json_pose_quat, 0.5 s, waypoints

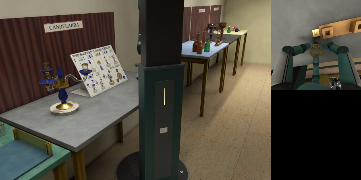R 242 -42 44, 0 0 -100, -4 -100 0, 39, tips 0 -27 152, 24 14 152, -24 14 152. Base. Camera -1264 518 587, 89 -29 -35, -31 -95 -2
{"arm": {"position": [0.242, -0.042, 0.044], "rotation": [0.001, -1.000, 0.018, 0.001], "gripper": 0.039, "thumb": [0.000, -0.027, 0.152], "index": [0.024, 0.014, 0.152], "middle": [-0.024, 0.014, 0.152]}, "base": [0.000, 0.000, 0.000]}

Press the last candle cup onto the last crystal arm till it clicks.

{"arm": {"position": [0.242, -0.043, 0.038], "rotation": [0.000, -1.000, 0.018, 0.000], "gripper": 0.026, "thumb": [0.000, -0.024, 0.152], "index": [0.017, 0.010, 0.152], "middle": [-0.019, 0.011, 0.152]}}
